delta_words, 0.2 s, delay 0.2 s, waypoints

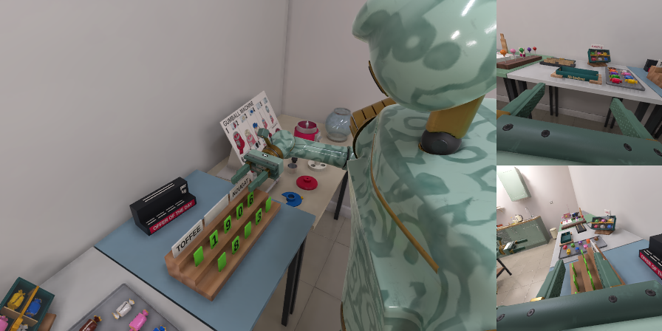R -14 464 601, -60 13 -79, -79 4 61, 49. L 9 563 -77, -93 7 37, 37 13 92, 110. Base. Camera 645, 0 56 83, 100 0 0

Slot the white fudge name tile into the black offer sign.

R left 64 down 5 near 34 tipaway 10 ccw 16 tipright 17 close 14 L right 0 tipaway 0 B500501500
